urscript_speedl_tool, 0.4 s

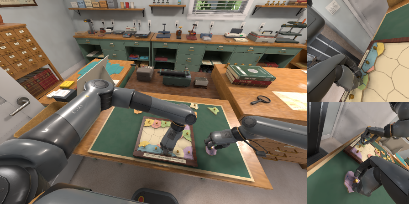R 327 576 225, -1 100 0, -99 -1 16, 18, tips 17 29 123, 25 64 125, 6 64 124, -13 40 66. L 74 563 218, 8 99 -8, 62 2 78, 2, tips 17 -38 123, 24 -57 124, 6 -55 124, -14 -43 56. Base. Camera 1439, 0 71 71, 100 0 0

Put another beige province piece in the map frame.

speedl(in_tool([-0.001, 0.000, 0.013, 0.00, 0.00, 0.00]), a=5) # right
rq_move(241) # right
set_thumb([0.000, 0.014, 0.000]) # right
set_index([-0.002, -0.016, 0.000]) # right
set_middle([0.000, -0.016, 0.000]) # right
set_ring([0.000, 0.000, 0.000]) # right
speedl(in_tool([0.008, -0.007, 0.009, -0.01, 0.09, 0.00]), a=5) # left
rq_move(255) # left
set_thumb([0.000, 0.000, 0.000]) # left
set_index([0.000, 0.000, 0.000]) # left
set_middle([0.000, 0.000, 0.000]) # left
set_ring([0.000, 0.000, 0.000]) # left
set_base([0.000, 0.000, 0.000])
